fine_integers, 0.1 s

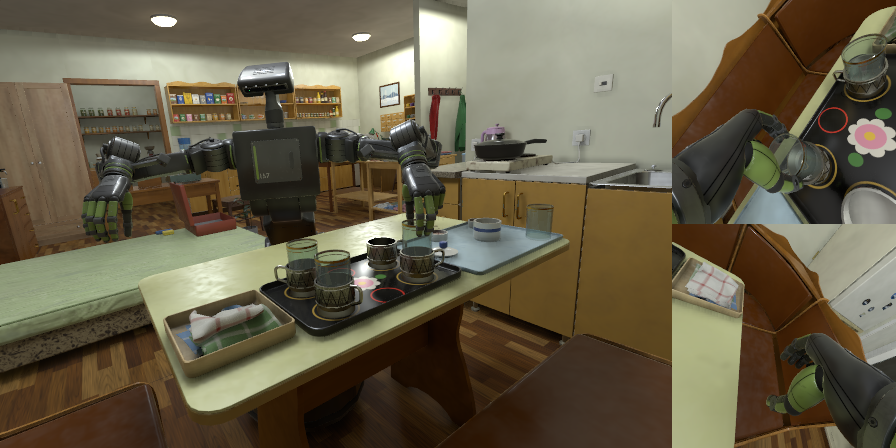R 530 -323 155, 14 0 -99, 99 8 14, 60, tips 15 10 125, 21 84 125, 4 85 126, -12 84 122, -28 87 109. L 583 350 126, 0 0 -100, -100 -10 0, 60, tips 14 -2 125, 24 -77 125, 7 -78 125, -10 -43 56, -22 -42 51. Base. Camera 1335 141 328, -97 4 -23, 5 100 -7
52994,-32345,15451,20585,22279,1442,5970,1493,965,12460,2134,8403,12542,352,8467,12554,-1239,8434,12178,-2776,8701,10905,58298,34986,12578,23226,-21100,24,6025,1446,-239,12456,2362,-7715,12529,656,-7813,12521,-1037,-4295,5576,-2192,-4162,5062,0,0,0

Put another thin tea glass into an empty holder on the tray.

52999,-32346,15446,20588,22282,1450,5997,1516,926,12458,2130,8422,12543,355,8486,12557,-1232,8392,12180,-2762,8655,10906,58318,35056,12062,23230,-21101,21,4540,1567,-2543,12364,2196,-6185,12259,658,-6997,12365,-1013,-4239,5601,-2153,-4158,5058,0,0,1
